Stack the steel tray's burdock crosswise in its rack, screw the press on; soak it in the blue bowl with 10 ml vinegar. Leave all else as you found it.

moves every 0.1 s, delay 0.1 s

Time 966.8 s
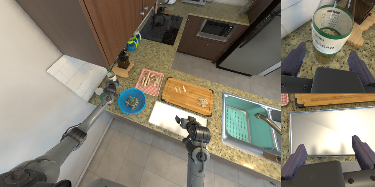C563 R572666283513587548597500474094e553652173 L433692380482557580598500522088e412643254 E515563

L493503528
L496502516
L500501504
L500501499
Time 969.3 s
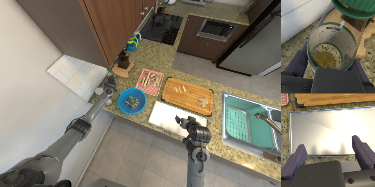C563 R572666283513587548597500474094e553652173 L431694391482558580598500522070e417639263 E515563

R484483508505516509460 L504448493
R485483508505516509460 L507450492e484498495
R485484508505516509472 L516459491500505501500e487498496
R485484509505516509500 L525468490500511503500
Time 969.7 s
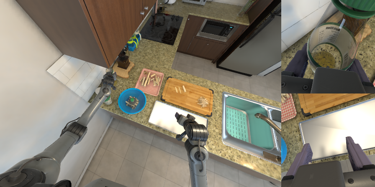C563 R566659285514585551587514453064e566651176 L433675387482558579598500522070e410640259 E515563

R486484509505516510500 L535479489500517505500
R485484509505516510500 L540489489501521507500
R484486510505516510500 L544496488501523508500
R486486511505516510500 L548499488501524508500
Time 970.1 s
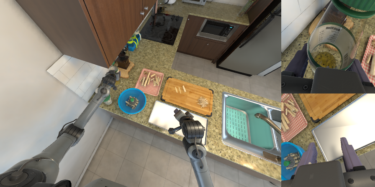C563 R560652289515583554570530435050e578649184 L447666382497558581600508498070e408640257 E515563

R486487511505515510500 L549499488502523509500
R486487511506515510500 L548500487504523509500
R486488512506515511500 L548500486504523509500
R487489513505515511500 L548500486505523510500
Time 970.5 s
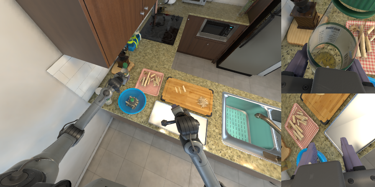C563 R553646294516580557547545424050e585645195 L468666376519556580591521464070e408640257 E515563

R486489514505515511500 L548499487506523509500
R487490514506515511500 L548500486507524509500
R487491514506515511500 L548500485508524508500
R487491515505514511500 L547500485508524507500
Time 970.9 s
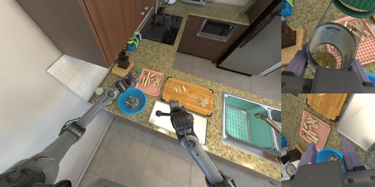C563 R548642300516578560520557420050e588642205 L490667370539553575568538438070e409639260 E515563

R487491516505514511500 L548500485509524507500e507492516
R487492517506514511500 L548499485509525506500
R488493517506514512500 L547499484509526505500
R487494517506514512500 L547499484510527503500
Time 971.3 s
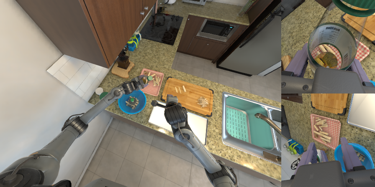C563 R542638307517576563492565424050e588639216 L512667363560549563537552423070e413636267 E515563

R487494517506514512500 L548500483510528502500
R488493518506514512500 L548499483509529501500
R488494518505514512500 L548499483508530500500
R489495517505513511500 L543499484508529499500
